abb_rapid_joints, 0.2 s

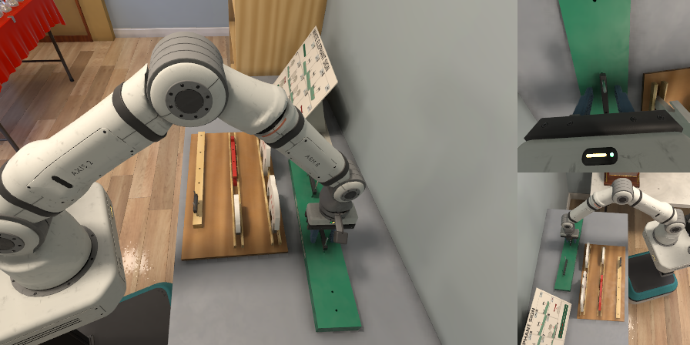R joints 15 50 88 0 43 -83, 647 -159 52, 0 0 -100, -92 38 0, 40. Torso joints 521. Base. Camera 303 -446 732, 31 60 -73, 90 -43 3
MoveAbsJ [15.2,49.6,87.7,0.2,42.7,-82.9], vmax, fine, tool0;
g_MoveTo 39.9;
Set_torso [520.9];
Set_base [0.0,0.0,0.0];

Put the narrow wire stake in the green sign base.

MoveAbsJ [15.2,48.2,87.8,0.2,44.0,-82.9], vmax, fine, tool0;
Set_base [0.1,0.0,0.0];
